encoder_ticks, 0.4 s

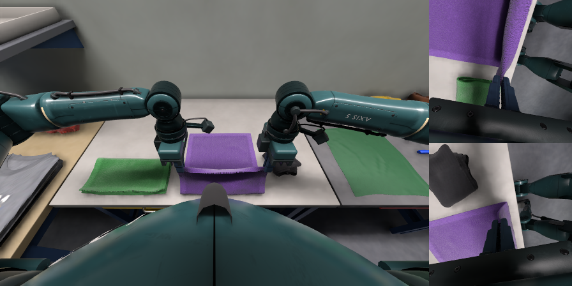R joints 80 47 -85 123 -90 94 -13, 340 -155 925, -12 0 -99, -99 1 12, 4. L joints 82 36 -88 119 90 -92 -7, 340 98 925, -12 0 -99, -99 0 12, 5. Torso joints 387. Base. Head 0 50. Camera 106 0 1310, 64 0 -77, 0 -100 0
2957,2580,1083,3452,1019,3115,1899,4,2983,2453,1052,3405,3077,998,1974,5,387,0,0,2048,2048,2616

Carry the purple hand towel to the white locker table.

2926,2541,1067,3329,1038,3113,1816,0,2949,2428,1040,3285,3096,1001,1881,7,387,0,0,2048,2048,2616
